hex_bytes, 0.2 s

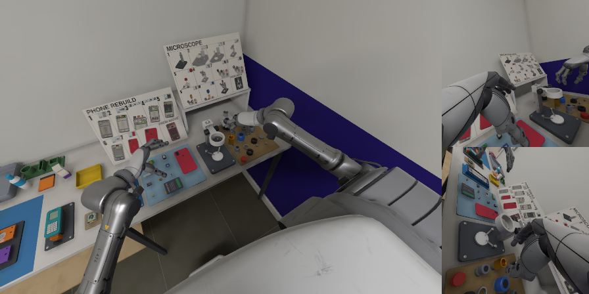R 93 551 552, -6 94 33, -96 -15 25, 52, tips 14 21 134, 25 80 136, 7 99 135, -11 44 71. L -216 519 373, 48 73 48, 9 50 -86, 104, tips 9 10 133, 25 -112 135, 7 -113 135, -11 -113 131. Base. Head -29 50. Camera 742, 0 77 64, 100 0 0

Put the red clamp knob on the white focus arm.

88471B8D984F8C46688F98008008008008008008007A9803800800800800800800800800800000800800800800800800800800800800800800800800800800800
